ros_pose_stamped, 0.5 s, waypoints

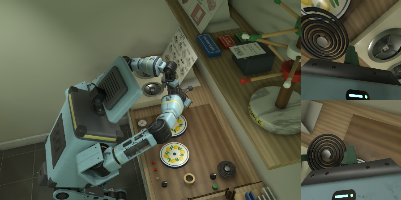R 689 61 118, 50 25 -83, 45 -89 1, 0. L 624 206 119, -2 2 -100, -48 88 3, 0. Base. Camera 140 -1082 1420, 18 69 -70, 95 -31 -6
right_pose: {position: {x: 0.6894, y: 0.0614, z: 0.1185}, orientation: {x: -0.930, y: -0.221, z: -0.285, w: 0.065}}
right_gripper: {position: 0.0000}
left_pose: {position: {x: 0.6238, y: 0.2061, z: 0.1189}, orientation: {x: 0.245, y: -0.969, z: -0.013, w: 0.005}}
left_gripper: {position: 0.0000}
base: {forward: 0.0000, left: 0.0000, turn_left: 0.000}

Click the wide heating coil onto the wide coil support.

right_pose: {position: {x: 0.6837, y: 0.0697, z: 0.1196}, orientation: {x: -0.928, y: -0.226, z: -0.283, w: 0.080}}
left_pose: {position: {x: 0.6248, y: 0.1970, z: 0.1209}, orientation: {x: 0.243, y: -0.970, z: -0.002, w: 0.002}}
base: {forward: 0.0001, left: 0.0184, turn_left: 0.057}
